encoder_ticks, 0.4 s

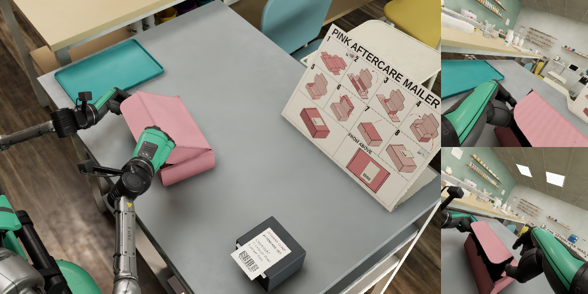R joints 86 76 -88 137 26 -26 68, 471 -89 993, 38 42 -82, 72 42 55, 22, tips 15 21 124, 15 73 125, 6 43 74, -10 41 66, -22 39 59. L joints 8 21 -27 124 -29 -60 117, 547 126 900, 75 -47 -46, -55 -83 -7, 0, tips 17 -39 124, 17 -52 126, 6 -45 63, -10 -43 56, -22 -42 51. Torso joints 228. Base. Camera 159 -770 1895, 38 50 -78, 80 -60 0
3030,2916,1045,3607,2349,1747,2819,22,15,21,124,15,73,125,6,43,74,-10,41,66,-22,39,59,2144,2284,1745,3456,1719,1365,3380,0,17,-39,124,17,-52,126,6,-45,63,-10,-43,56,-22,-42,51,228,0,0,2048

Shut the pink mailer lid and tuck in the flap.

3266,2613,1030,3509,2707,1335,2758,22,15,21,124,15,73,125,6,44,74,-10,41,66,-21,39,59,2146,2288,1748,3455,1731,1364,3374,0,20,-71,108,23,-20,108,6,-45,63,-10,-44,55,-22,-42,51,227,0,0,2048
